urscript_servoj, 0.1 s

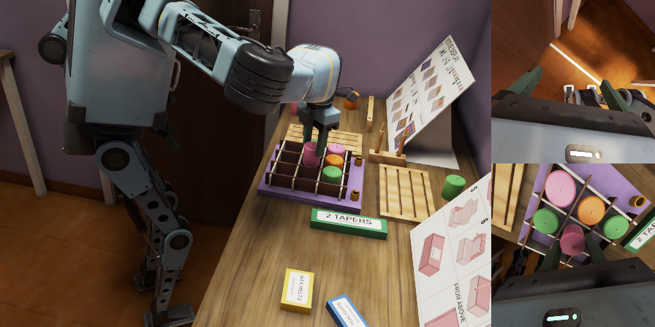R joints 75 75 -79 116 -105 77 35, 373 -387 900, 1 1 -100, 12 -99 0, 46. L joints -36 8 -10 109 0 -25 3, 138 196 638, 52 -16 -84, -18 -98 7, 110. Torso joints 491. Base. Camera -141 -1168 1447, 32 77 -55, 93 -37 3
servoj([1.3036, 1.3129, -1.3819, 2.0306, -1.8309, 1.3401, 0.6093]) # right
rq_move(149) # right
servoj([-0.6319, 0.1399, -0.1828, 1.9023, -0.0080, -0.4440, 0.0516]) # left
rq_move(0) # left
set_torso([0.491])
set_base([0.000, 0.000, 0.0000])

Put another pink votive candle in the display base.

servoj([1.2759, 1.2995, -1.3936, 2.0108, -1.8574, 1.3080, 0.6100]) # right
rq_move(171) # right
